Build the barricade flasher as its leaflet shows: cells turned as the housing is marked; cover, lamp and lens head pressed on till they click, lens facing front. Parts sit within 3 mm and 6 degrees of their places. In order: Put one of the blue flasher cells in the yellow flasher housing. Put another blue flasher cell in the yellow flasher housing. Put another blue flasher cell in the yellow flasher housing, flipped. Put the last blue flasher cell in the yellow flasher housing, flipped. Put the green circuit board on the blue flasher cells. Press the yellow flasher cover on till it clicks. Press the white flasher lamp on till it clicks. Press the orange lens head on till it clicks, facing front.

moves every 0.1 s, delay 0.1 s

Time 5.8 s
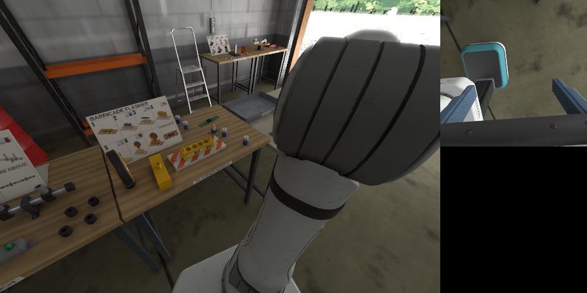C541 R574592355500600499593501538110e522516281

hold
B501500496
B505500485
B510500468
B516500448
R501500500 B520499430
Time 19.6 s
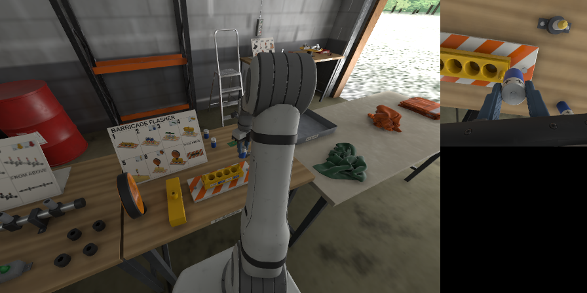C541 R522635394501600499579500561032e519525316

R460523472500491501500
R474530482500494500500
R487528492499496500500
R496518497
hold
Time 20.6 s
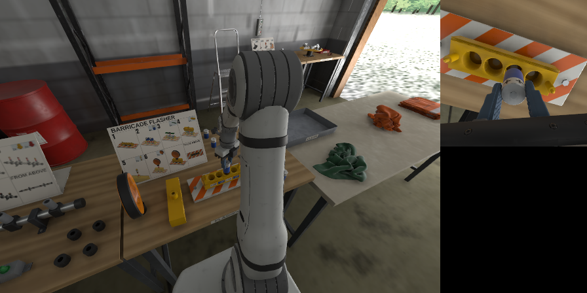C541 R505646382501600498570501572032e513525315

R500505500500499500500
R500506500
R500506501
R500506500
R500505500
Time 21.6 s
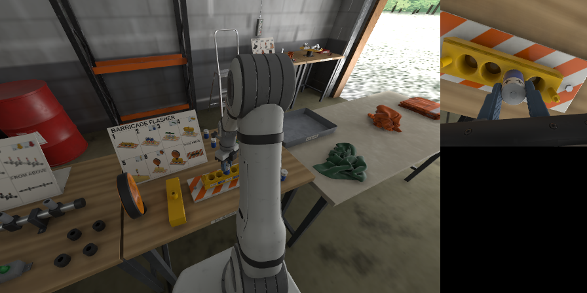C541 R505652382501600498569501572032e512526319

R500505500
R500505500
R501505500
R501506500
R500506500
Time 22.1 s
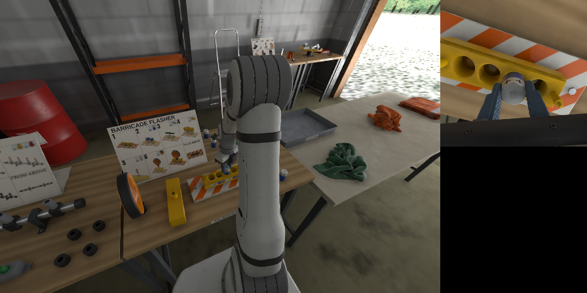C541 R505655382501600498569501572032e512527321

R500506500
R500505499
R500505500
R500504500
hold
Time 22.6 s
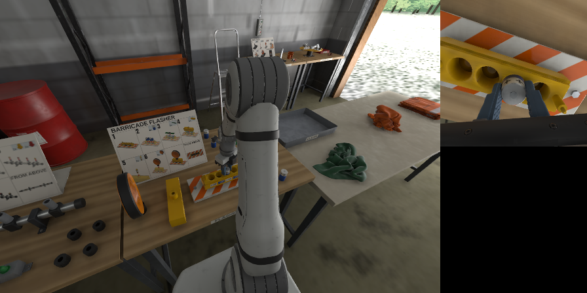C541 R505658382501600498569501572032e512529323

hold
R500499500
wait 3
R500500500500500500513
hold
hold
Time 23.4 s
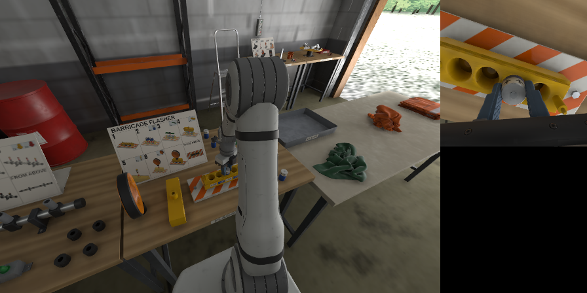C541 R505658382501600498569501572034e512529323

hold
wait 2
R500495500
R500484501
R498475508500499500504
R493475526500496500500
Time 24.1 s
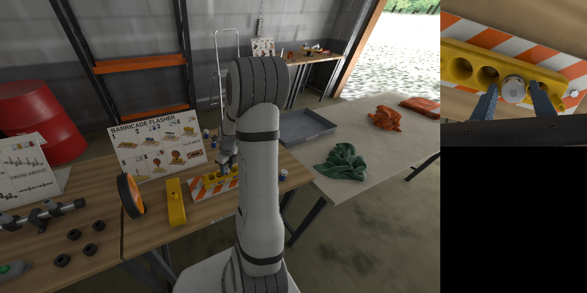C541 R505656382501600498569501572045e512528321

R487481545500494500506
R484488558500491500500
R483493562500489500503
R483495562500488500500
R483498563501488500500
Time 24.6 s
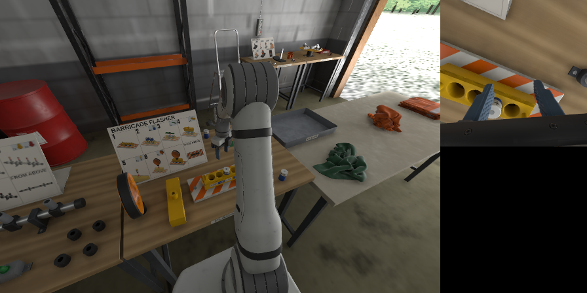C541 R499647404501600498560501580057e509533331

R483499563501488501500
R483502562501488501500
R483505561501489500500
R484508554501492500500
R488511542501494500500
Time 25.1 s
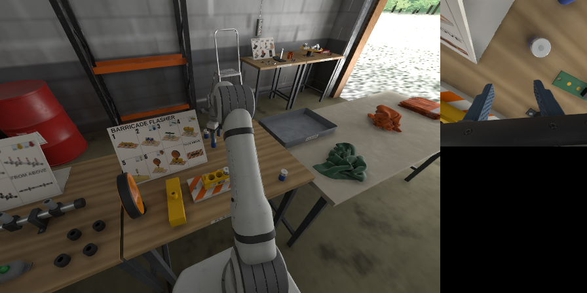C541 R491647435501600498542501591057e504553351

R493512527
R497508513
hold
hold
hold
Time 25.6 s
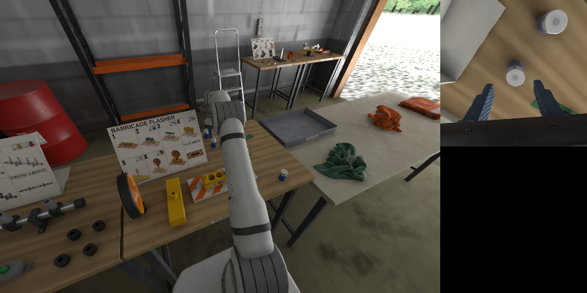C541 R487651448501600499537501593057e502567361

R500510502
R500519503
R500525502
R500523501
R500521500
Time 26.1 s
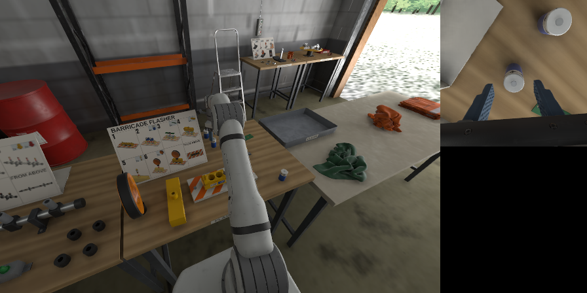C541 R487658449501600499537501593057e502570362

R500519500
R500512500
hold
hold
R500499500500500500460
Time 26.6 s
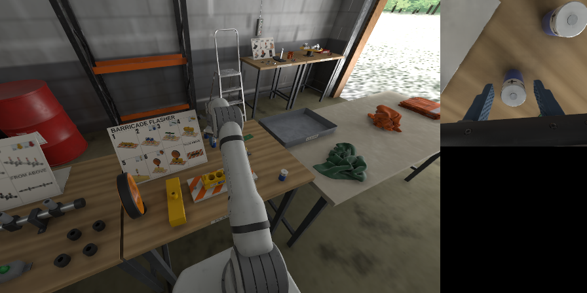C541 R487665449501600499537501593057e502573364

R500499500500500500460
R501500500500500500460
R501500499500500500460
R500500500500500500460
R500499500500500500467
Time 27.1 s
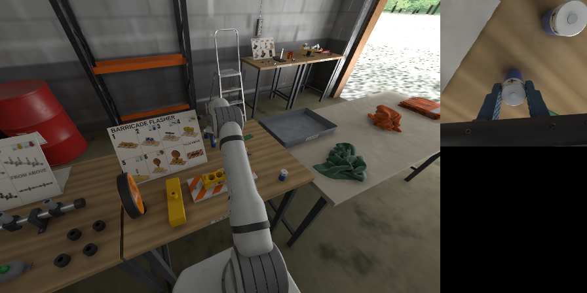C541 R488665449501600499537501593032e502573364

hold
hold
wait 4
R500485499
R500470497
R500454488
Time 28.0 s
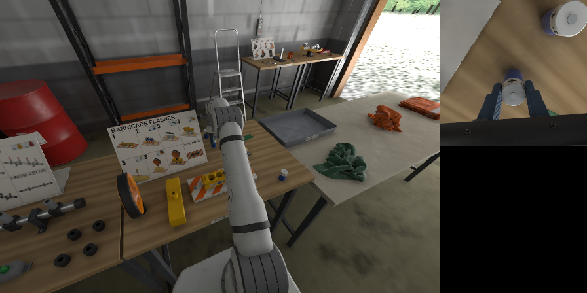C541 R488664449501600499537501593032e502572363

R500449476
R500452461
R500461449
R500474440
R499483436
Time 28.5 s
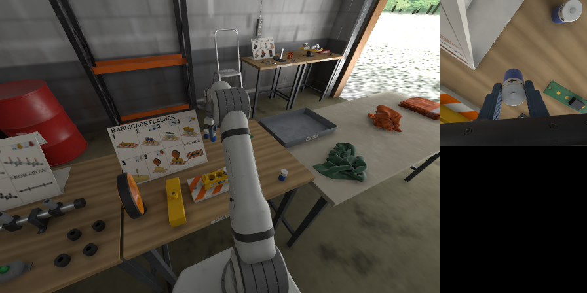C541 R487642435501600500537500593032e503551349

R499491434
R500496434
R500502434
R500506434
R500511436
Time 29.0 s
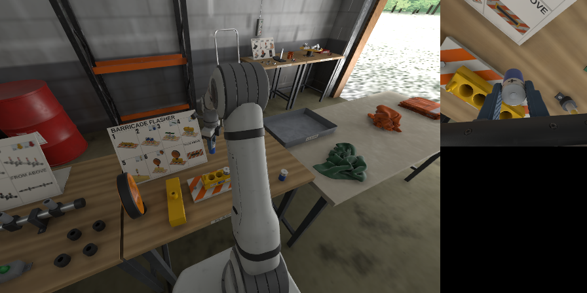C541 R487638402501600500537500593032e505531325

R500514440
R500517452
R500517466
R500512483
hold
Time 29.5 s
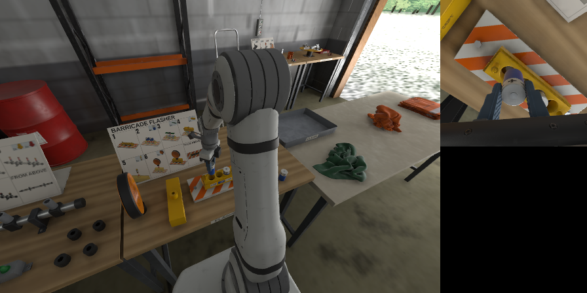C541 R487645376501600499537500593032e506523311

hold
R500499500
hold
R500501500
R500503500
R500505500
R501505499
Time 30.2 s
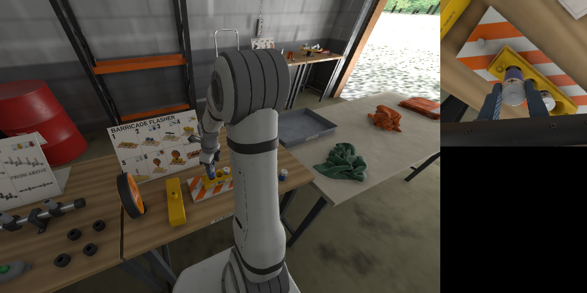C541 R487647374501600499537501593032e506524311

R501505499
R500505500
R500506500
R500506500
R500505500
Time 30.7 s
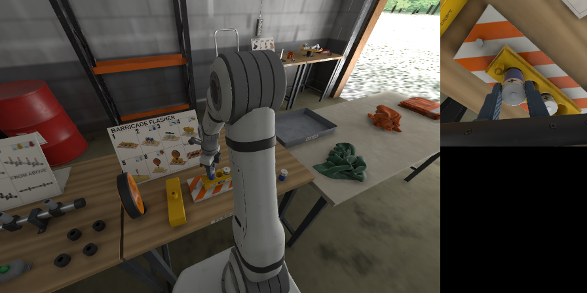C541 R487650374501600499537501593032e506524313

R500505500
R500506500
R500506500
R500506500
R500505500
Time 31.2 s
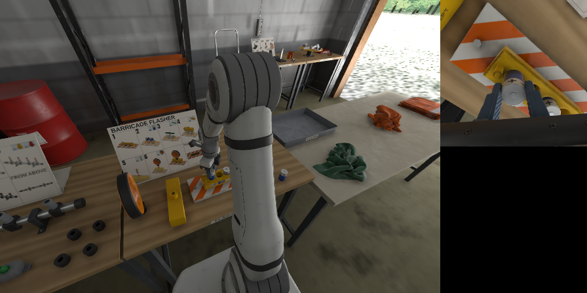C541 R487653374501600499537501593032e505526315

R500505500
R500505500
R500506499
R500506499
R500506500
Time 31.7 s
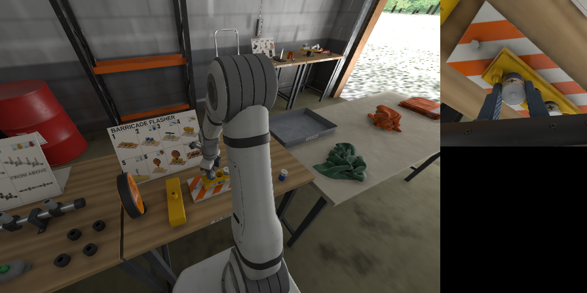C541 R487656374501600499537501593032e504526317

R500505500
R501504500
hold
hold
hold
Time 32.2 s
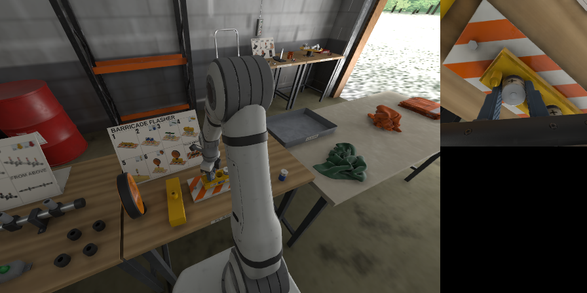C541 R487659374501600499537501593032e504527319

R500500500499499500513
hold
R500500500500500500500
hold
R501493500
R501481500
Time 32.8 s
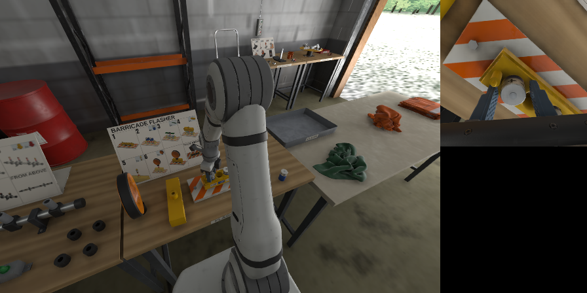C541 R487659374501600499537501593045e504528319

R512473503499500497504
R530473507498500493500
R547478512496500488504
R557483514493500484500
R562487514492500480504
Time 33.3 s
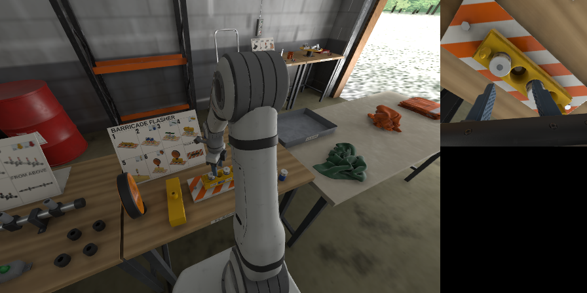C541 R497648377509599496537500593052e508525314

R564491514491500478500
R565495514491500476500
R565498514490500475500
R565501514490500475500
R564505514491500477500
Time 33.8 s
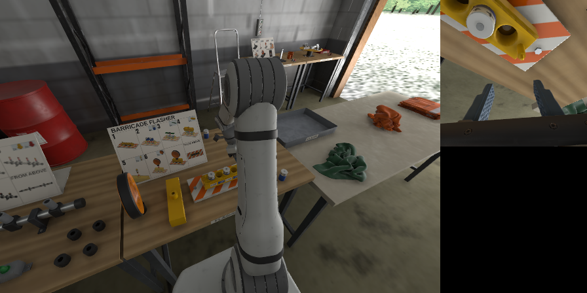C541 R529643384544588481537502593056e511530325

R562512512492500479500
R559519510493499481500
R548525507494499484500
R533527503496499489500
R517522500498499493500
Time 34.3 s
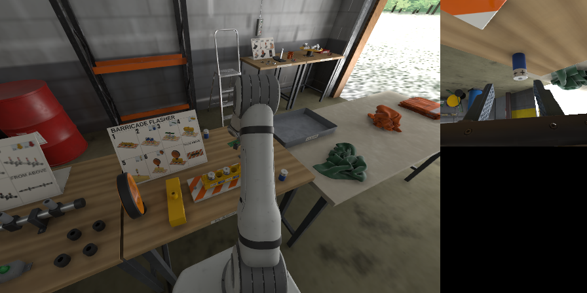C541 R558650389570565470538502593056e517543343

R507512499
R501504499500500499500
hold
R500500500
hold
hold
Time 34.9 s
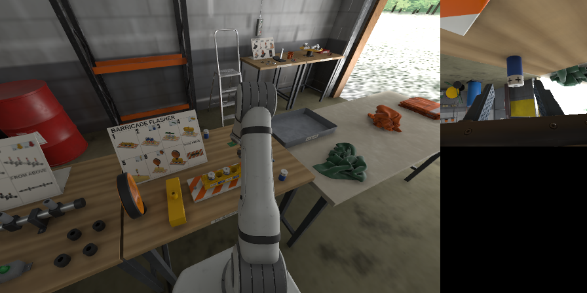C541 R563656389573560469537502593056e518548348

R509508497
R518516495
R523521492
R522520492
R520517492
